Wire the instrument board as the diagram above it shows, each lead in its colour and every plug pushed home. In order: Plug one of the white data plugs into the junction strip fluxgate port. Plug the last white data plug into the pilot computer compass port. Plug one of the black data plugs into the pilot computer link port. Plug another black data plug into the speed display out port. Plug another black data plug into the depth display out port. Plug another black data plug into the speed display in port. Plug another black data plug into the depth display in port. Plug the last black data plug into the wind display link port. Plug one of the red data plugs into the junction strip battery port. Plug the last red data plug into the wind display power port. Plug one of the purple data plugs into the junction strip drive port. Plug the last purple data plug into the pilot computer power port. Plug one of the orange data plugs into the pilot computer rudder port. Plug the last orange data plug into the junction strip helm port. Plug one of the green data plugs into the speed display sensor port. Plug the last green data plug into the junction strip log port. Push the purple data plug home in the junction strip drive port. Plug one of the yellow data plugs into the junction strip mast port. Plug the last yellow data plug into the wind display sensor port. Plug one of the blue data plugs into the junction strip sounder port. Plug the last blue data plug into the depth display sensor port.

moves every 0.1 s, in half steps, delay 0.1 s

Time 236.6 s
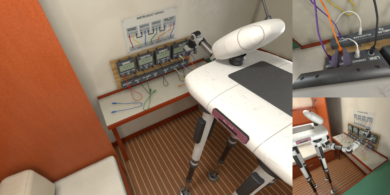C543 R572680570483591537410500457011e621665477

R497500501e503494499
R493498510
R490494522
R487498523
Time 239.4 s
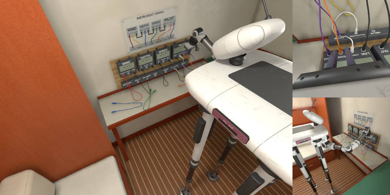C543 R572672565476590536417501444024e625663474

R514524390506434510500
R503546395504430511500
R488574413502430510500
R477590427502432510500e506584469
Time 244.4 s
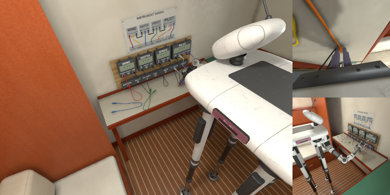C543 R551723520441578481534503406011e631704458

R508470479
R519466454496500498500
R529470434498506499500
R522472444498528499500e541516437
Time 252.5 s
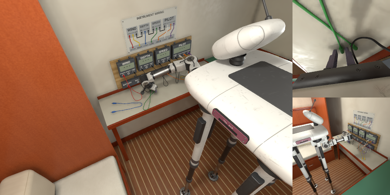C543 R492724506528586542417500556024e563651490

hold
R502504501500500500476
Re498494499
hold
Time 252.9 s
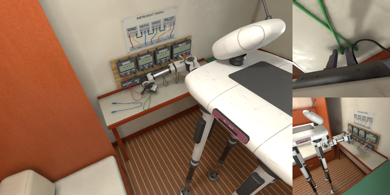C543 R493725507528586542417500556024e563652490

hold
hold
hold
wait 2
R503480495
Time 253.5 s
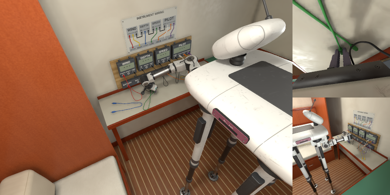C543 R493725507528586542417500556011e563651490

R507456486
R519446456
R532454427e522466495
R541464409e527466495
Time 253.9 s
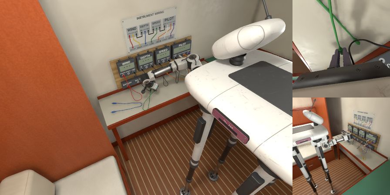C543 R495716500528586542417499556011e566648489

R541470402498500499500e518476495
R536462404498494499500e514474493
R530446412501488498500e507462490
R512420437504476495500
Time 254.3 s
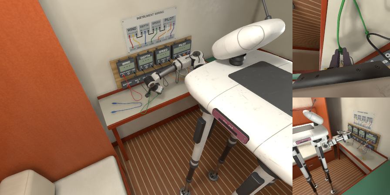C543 R503709480526586543415499553011e570641488

R495400464507466494500
R481392489509460495500
R474390508511460496500e516446476
R468392525510462498500e520450476
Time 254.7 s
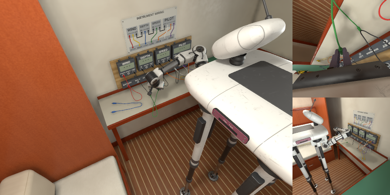C543 R502688474517583553405500530011e571631485

R465396537510466498500e520460481
R464400549510470498500e518470484
R463406555512472499500e516476485
R462406557511472501500e515480487
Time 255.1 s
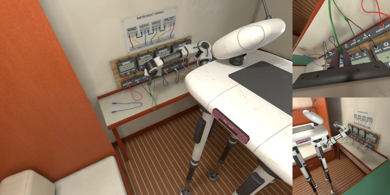C543 R496668481506579561400500509011e576622480

R462404557511472501500e514480489
R468400549513472501500e512486493
R474396541513470501500e509508504
R483392527512468503500e512508503
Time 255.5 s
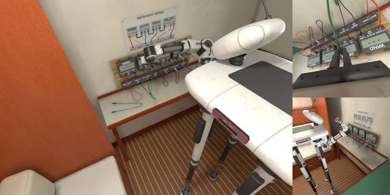C543 R487645493490573567401500486011e578618478

R490390517512468503500
R495388506514468504500
R497394501511470505500
R500414500507480503500e510482487
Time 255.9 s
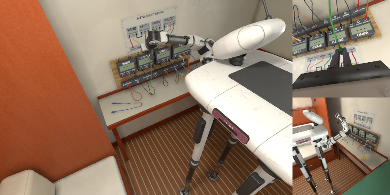C543 R485621496473567569407500463011e581618478

R500438500505490503500e502478486
R498452499e494482489
R498462499502500501500e486494498
R500478500e486502502
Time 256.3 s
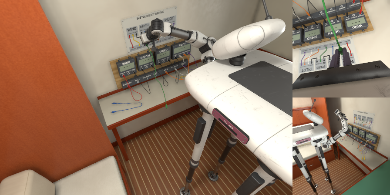C543 R485608496467565569410500456011e582614475

R499494502
hold
hold
hold
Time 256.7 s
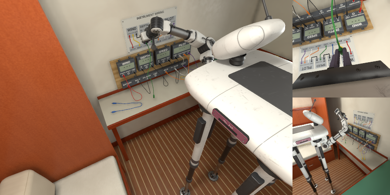C543 R485606496467565569410500457011e580615476

hold
hold
hold
hold
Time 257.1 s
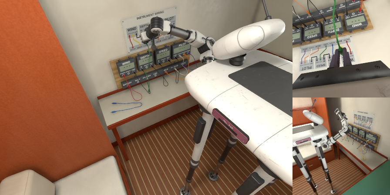C543 R485606496467565569410500457011e580615476

hold
hold
hold
hold
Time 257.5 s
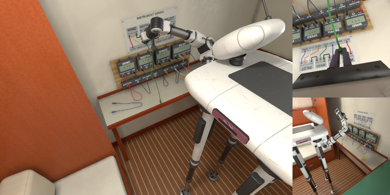C543 R485606496467565569410500457011e580615476

hold
hold
hold
hold
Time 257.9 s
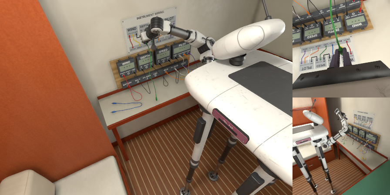C543 R485606496467565569410500457011e580615476

hold
hold
hold
hold
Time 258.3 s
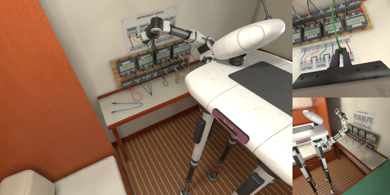C543 R485606496467565569410500457011e580615476

hold
hold
hold
R496490518
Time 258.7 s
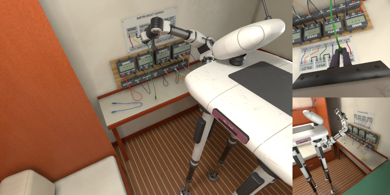C543 R485606496467565569410500457011e580615476

R490476535
R489452532
R492432516502500501500e461486493
R490432493e453484491
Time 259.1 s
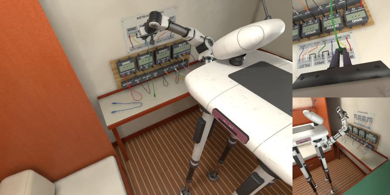C543 R483599502467565569410500457011e577613475

R482450478e454484489
R478472472e460488490
R477490469e465496495
R477500469e469500496
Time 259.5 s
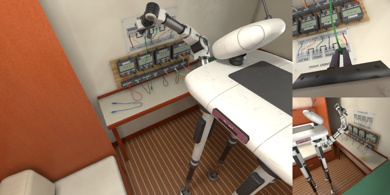C543 R480590497467564569410500457011e568610473

R475500468e469500496
R477500469e469498494
R479504470e473500496
R479520470
